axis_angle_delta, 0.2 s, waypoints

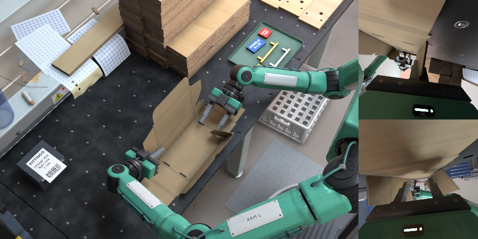R 536 63 897, 13 88 -46, -99 14 -1, 54. L 635 244 910, -15 -91 -40, 99 -13 -8, 3. Base. Camera 167 876 2308, 28 -46 -84, -87 -50 -2

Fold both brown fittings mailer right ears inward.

right position: 0.4 -5.4 -0.1; rotation: 0.79 0.60 0.10 0.4; gripper: 8.0
left position: -0.1 0.0 -0.3; rotation: 0.17 -0.97 0.20 0.2; gripper: 0.0
base: 0.0 0.0 0.0
